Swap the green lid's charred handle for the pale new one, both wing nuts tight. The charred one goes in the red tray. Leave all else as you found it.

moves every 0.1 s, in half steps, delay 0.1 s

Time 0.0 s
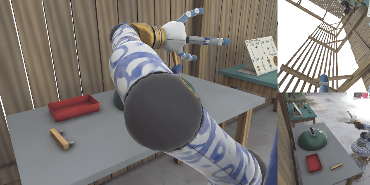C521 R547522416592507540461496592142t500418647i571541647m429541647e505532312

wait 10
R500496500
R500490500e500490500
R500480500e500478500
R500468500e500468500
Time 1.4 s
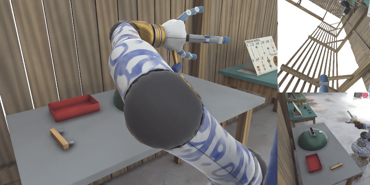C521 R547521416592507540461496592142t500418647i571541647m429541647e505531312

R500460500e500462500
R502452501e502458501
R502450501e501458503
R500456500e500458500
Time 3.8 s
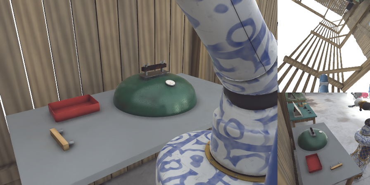C521 R547469416592507540461496592142t500418647i571541647m429541647e505478312

hold
hold
hold
R499500502
R498508508498498504500
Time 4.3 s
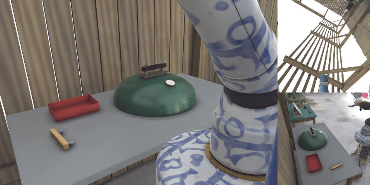C521 R547468416592507540461496592142t500418647i571541647m429541647e505478312

R498522523498492508500
R498542541498486517500e504490511
R493564556498482526500e503486517
R485586568499478535500e509480522
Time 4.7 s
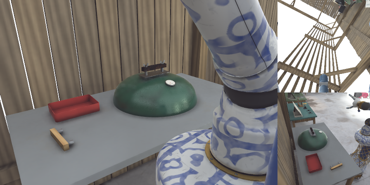C521 R547476423588515546455493589142t500418647i571541647m429541647e506476314

R476604577500474545500e516474528
R463618580503472557500e521470530
R446626578506474570500e527466535
R433630574510476580500e532462540
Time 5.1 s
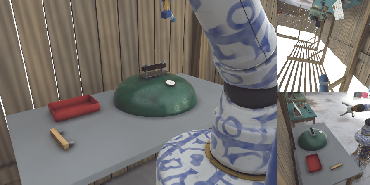C521 R539500440568542560446473580142t500418647i571541647m429541647e507471320

R420622568514482589500e539460543
R411606559519490598500e546458547
R411582555522500606500e553458550
R419554552526514615500e560458556
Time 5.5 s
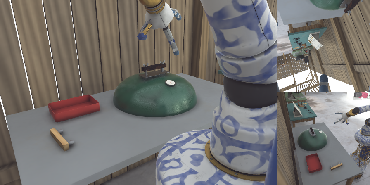C521 R520527454524565572472434569142t500418647i571541647m429541647e513464330

R442526552528532625500
R472500553526558644500
R506482556514582663500
R532480553498594668500
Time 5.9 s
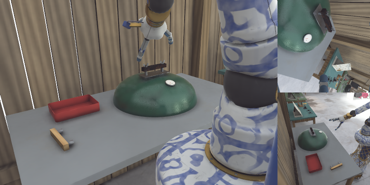C521 R509531466490554584564440547142t500418647i571541647m429541647e525456343

R547486550486596667500
R557496543481596662500
R565508536479598657500e613502564
R566514528478600650500e614514558
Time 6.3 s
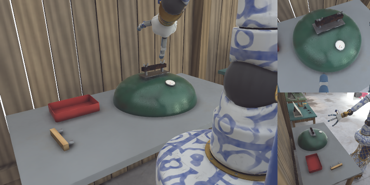C521 R520529477490549587583553480142t500418647i571541647m429541647e550452359

R566510521480596633500e617524552
R559494511485582599500e615532543
R552472499490564562500e608536530
R551456487491548536500e600540518
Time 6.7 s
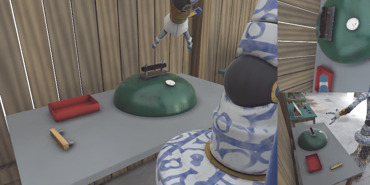C521 R534529480501556583487582445142t500418647i571541647m429541647e575456370

R556456481486536524500e593544510
R560466478481528520500e581546506
R561482479478520518500e571546506
R555494482474514516500e559544507
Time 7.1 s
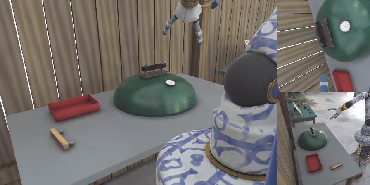C521 R545522476509565576458571444142t500418647i571541647m429541647e596466373

R546502487475508515500e547538508
R535506488479504512500e538532505
R526506488483502512500
R517504493489500508500
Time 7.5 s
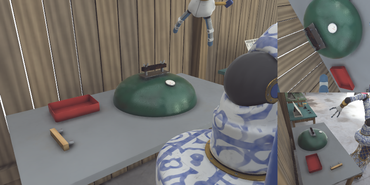C521 R556523471505579561444553436142t500418647i571541647m429541647e608475374

R509500495494498504500
hold
R500500500
hold
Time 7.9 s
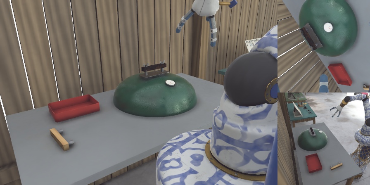C521 R558523470502582558443548433142t500418647i571541647m429541647e611478374

hold
hold
B501495499
B504486498
B507477496
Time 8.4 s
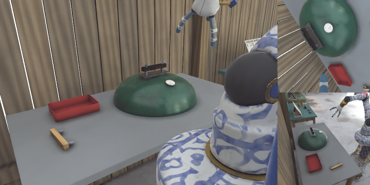C521 R559523471502582558443549433142t500418647i571541647m429541647e611478374

B510468494
B512460493
B514453492
B515447490
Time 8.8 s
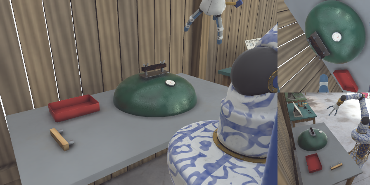C521 R570523485503582558442549434142t500418647i571541647m429541647e619478385

B516444489
B517441489
B518440490
B518441490
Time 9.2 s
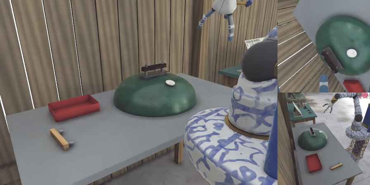C521 R587523503505582557440548436142t500418647i571541647m429541647e635478404

B516444490
B515448490
B514454491
B512461493
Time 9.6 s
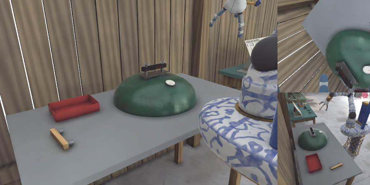C521 R608523526507582557438548438142t500418647i571541647m429541647e651478424

B509469495
B506478496
B503488498
hold
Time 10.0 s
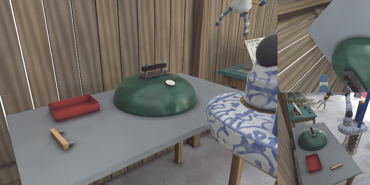C521 R618524536507582557437548439142t500418647i571541647m429541647e661478434

hold
hold
hold
hold
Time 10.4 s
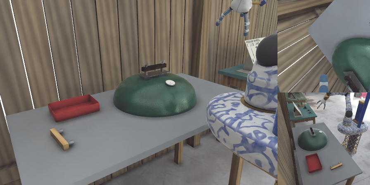C521 R618523536507582557437548439142t500418647i571541647m429541647e661478435

hold
R485504499498496499500t500505500i496498500m504498500
R469508500496494500500t500511500i491495500m509495500
R451512501491494500500t500512500i490494500m510494500
R437516501490496502500t500510500i491495500m509495500
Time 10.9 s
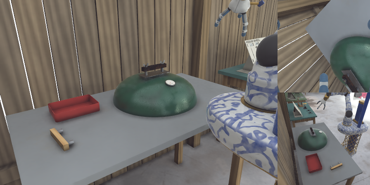C521 R615524536506583556439547437137t500423647i567539647m433539647e660477437

R427518500488500505500t500507500i491495500m509495500
R422518500488506510500t500505500i491495500m509495500
R420520501488510512500t500505500i491495500m509495500
R418520500487512514500t500506500i491494500m509495500
